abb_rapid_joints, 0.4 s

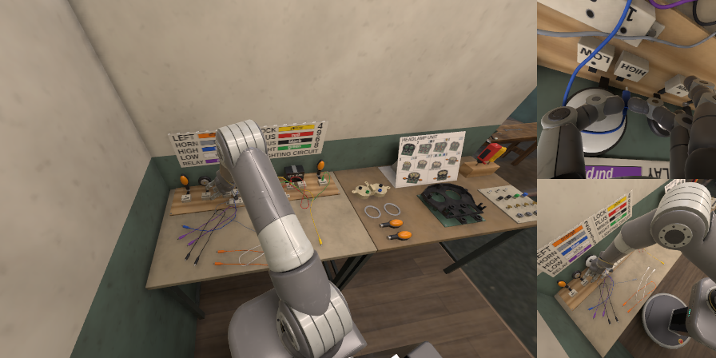R joints -5 51 -3 97 -13 -4 -79, 791 33 85, 59 2 -81, -12 99 -6, 4, tips 0 -15 159, 30 91 177, 0 12 162, -30 91 177. Torso joints 869. Base. Camera 14 123 890, 64 -29 -71, -41 -91 0
MoveAbsJ [-4.7,50.7,-2.5,96.8,-12.9,-4.0,-78.9], vmax, fine, tool0;
g_MoveTo 3.9;
Set_thumb [0.0,-15.4,158.7];
Set_index [30.3,91.2,177.4];
Set_middle [0.0,11.9,162.0];
Set_ring [-30.3,91.3,177.4];
Set_torso [868.6];
Set_base [0.0,0.0,0.0];

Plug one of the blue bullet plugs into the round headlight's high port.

MoveAbsJ [-3.0,51.8,-0.9,96.5,-13.2,-5.0,-78.7], vmax, fine, tool0;
g_MoveTo 0.0;
Set_thumb [0.0,-6.3,153.6];
Set_index [30.3,93.4,176.3];
Set_middle [0.0,-3.1,153.0];
Set_ring [-30.3,93.7,176.5];
